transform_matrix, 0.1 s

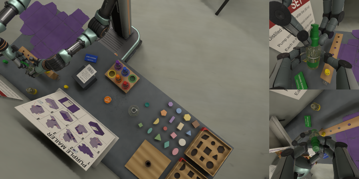R 695 21 263, 10 41 -91, -43 -81 -41, 11, tips 0 -14 144, 12 16 146, -12 13 146. L 695 41 222, 51 -66 -55, -86 -42 -29, 31, tips 0 22 144, 12 -26 147, -12 -26 147. Base. Camera 560 700 1303, -13 -10 -99, -63 78 0
right matrix: 0.898 -0.428 0.103 0.695 -0.431 -0.805 0.408 0.021 -0.091 -0.411 -0.907 0.263; gripper: 0.011; thumb: 0.000 -0.014 0.144; index: 0.012 0.016 0.146; middle: -0.012 0.013 0.146
left matrix: 0.035 -0.859 0.512 0.695 -0.621 -0.420 -0.662 0.041 0.783 -0.294 -0.548 0.222; gripper: 0.031; thumb: 0.000 0.022 0.144; index: 0.012 -0.026 0.147; middle: -0.012 -0.026 0.147
base: 0.000 0.000 0.000

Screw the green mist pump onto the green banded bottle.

right matrix: 0.896 -0.432 0.102 0.694 -0.434 -0.803 0.407 0.021 -0.094 -0.409 -0.908 0.263; gripper: 0.000; thumb: 0.000 -0.001 0.138; index: 0.012 0.005 0.142; middle: -0.012 0.003 0.142
left matrix: 0.039 -0.854 0.518 0.696 -0.619 -0.428 -0.659 0.041 0.785 -0.295 -0.545 0.222; gripper: 0.015; thumb: 0.000 -0.007 0.131; index: 0.012 -0.001 0.138; middle: -0.012 0.000 0.138
base: 0.000 0.000 0.001
